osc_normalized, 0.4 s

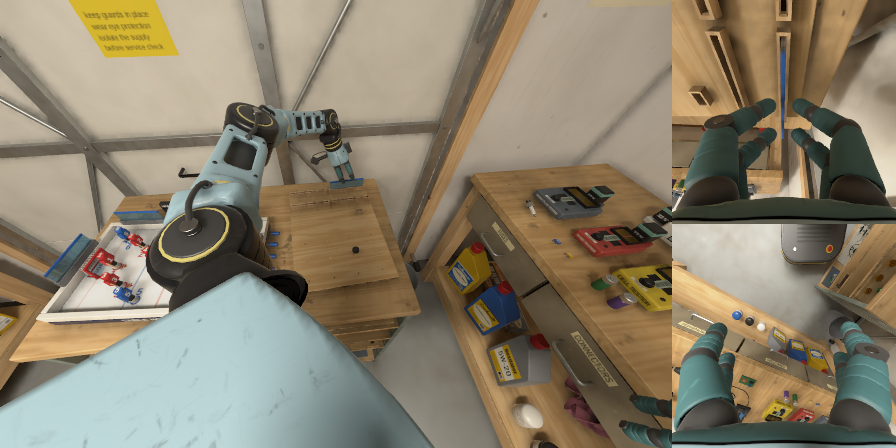R 358 -201 290, 0 0 -100, 0 100 0, 112, tips 19 -66 131, 19 66 131, -19 66 131, -19 -66 131. L 529 578 82, 31 -15 -94, 44 90 0, 16, tips 19 16 131, 19 -16 131, -19 -16 131, -19 16 131. Base. Head 53 50. Camera 99 63 603, 38 52 -77, 80 -60 0

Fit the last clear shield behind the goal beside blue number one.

[0.000, 0.000, 0.000, 0.000, 0.000, 0.000, -1.00, 0.000, 0.000, 0.000, 0.000, 0.000, 0.000, 0.000, 0.000, 0.000, 0.000, 0.000, 0.000, -0.003, -0.009, -0.157, 0.009, -0.006, 0.000, 0.72, 0.000, 0.000, 0.000, 0.000, 0.000, 0.000, 0.000, 0.000, 0.000, 0.000, 0.000, 0.000, 0.000, 0.000, 0.000, 0.000, 0.000]
